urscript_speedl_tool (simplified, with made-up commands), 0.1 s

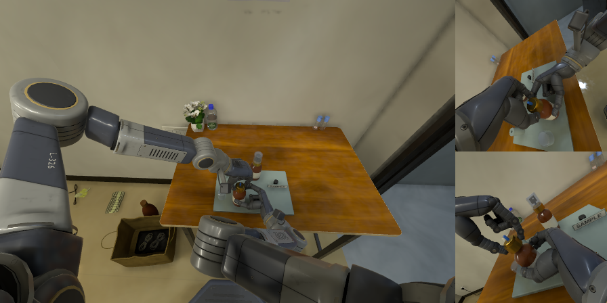R 50 622 342, -89 26 37, 39 0 92, 43, tips 15 17 125, 24 75 125, 6 75 125, -10 43 56, -22 42 51. L 46 564 346, 0 100 1, -94 0 -35, 17, tips 15 -24 124, 16 -67 125, 7 -45 63, -10 -43 56, -22 -42 51. Base. Camera 692, 0 74 67, 100 0 0

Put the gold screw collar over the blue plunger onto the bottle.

right: speedl(in_tool([0.000, 0.000, 0.000, 0.00, 0.00, 0.00]), a=5)
right: rq_move(181)
right: set_thumb([0.000, 0.000, 0.000])
right: set_index([0.000, 0.000, 0.000])
right: set_middle([0.000, 0.000, 0.000])
right: set_ring([0.000, 0.000, 0.000])
right: set_little([0.000, 0.000, 0.000])
left: speedl(in_tool([0.002, -0.004, -0.003, 0.02, 0.00, 0.76]), a=5)
left: rq_move(250)
left: set_thumb([0.000, 0.000, 0.000])
left: set_index([0.000, 0.000, 0.000])
left: set_middle([0.000, 0.000, 0.000])
left: set_ring([0.000, 0.000, 0.000])
left: set_little([0.000, 0.000, 0.000])
set_base([0.000, 0.000, 0.00])
